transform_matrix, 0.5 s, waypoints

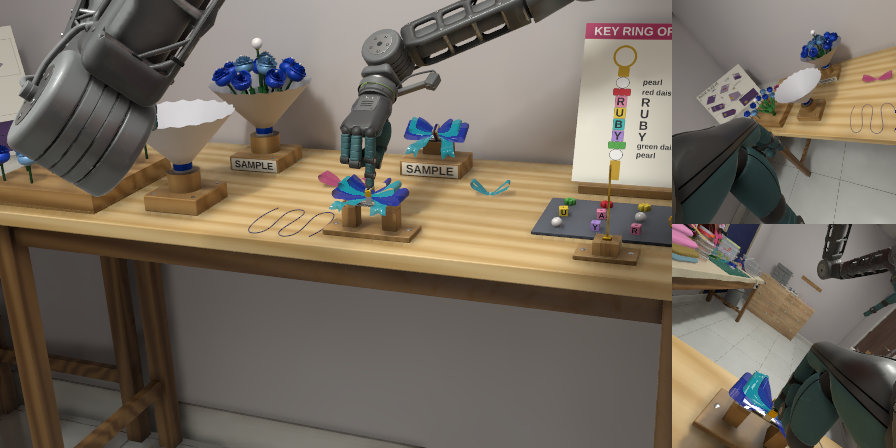R 360 -197 887, -7 21 -98, -33 92 22, 0, tips 21 44 80, 18 50 125, 6 43 75, -10 40 66. L 440 159 1064, 0 0 -100, -91 42 0, 96, tips 15 12 123, 21 -106 124, 4 -106 125, -13 -107 122. Base. Camera -611 885 1348, 65 -67 -34, -73 -68 -6
right matrix: -0.943 -0.325 -0.070 0.360 -0.333 0.921 0.205 -0.197 -0.003 0.217 -0.976 0.887; gripper: 0.000; thumb: 0.021 0.044 0.080; index: 0.018 0.050 0.125; middle: 0.006 0.043 0.075; ring: -0.010 0.040 0.066
left matrix: -0.423 -0.906 -0.001 0.440 -0.906 0.423 -0.005 0.159 0.005 -0.001 -1.000 1.064; gripper: 0.096; thumb: 0.015 0.012 0.123; index: 0.021 -0.106 0.124; middle: 0.004 -0.106 0.125; ring: -0.013 -0.107 0.122
base: 0.000 0.000 0.000

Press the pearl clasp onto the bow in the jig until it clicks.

right matrix: -0.944 -0.325 -0.062 0.361 -0.331 0.924 0.193 -0.201 -0.006 0.203 -0.979 0.870; thumb: 0.022 0.044 0.081; index: 0.017 0.046 0.123; ring: -0.010 0.040 0.067
